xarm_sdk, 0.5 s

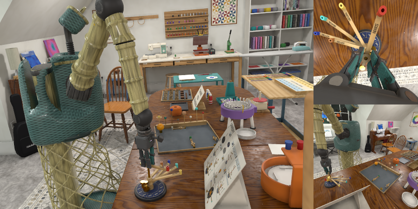R 333 -613 923, 1 0 -100, -70 -72 0, 21. Base. Camera 132 -1646 1560, 24 92 -32, 96 -27 -8
arm.set_servo_cartesian([333.0, -612.6, 923.1, -179.8, -0.4, -44.3])
arm.set_gripper_position(156)
base.move(0.0, 0.0, 0.0)

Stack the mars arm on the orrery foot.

arm.set_servo_cartesian([333.3, -612.0, 880.8, -179.8, -0.4, -44.3])
arm.set_gripper_position(0)
base.move(0.0, 0.1, 0.0)
